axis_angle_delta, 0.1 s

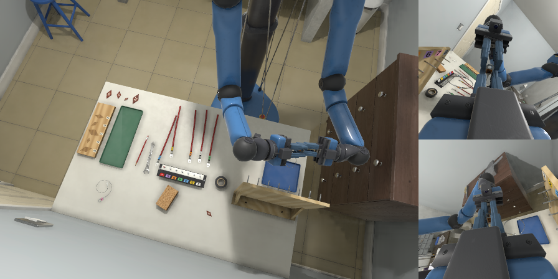R 602 -8 1265, 2 93 -37, 82 -22 -52, 16. L 585 -1 1236, -18 -97 13, -82 23 53, 14. Base. Camera 787 -345 2101, -29 3 -96, 10 99 0

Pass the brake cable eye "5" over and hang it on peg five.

right position: 0.0 0.0 0.0; rotation: 0.64 0.48 0.60 0.2; gripper: 3.6
left position: 0.1 0.0 0.0; rotation: 0.70 0.61 0.37 0.2; gripper: 0.8
base: 0.0 0.0 0.0
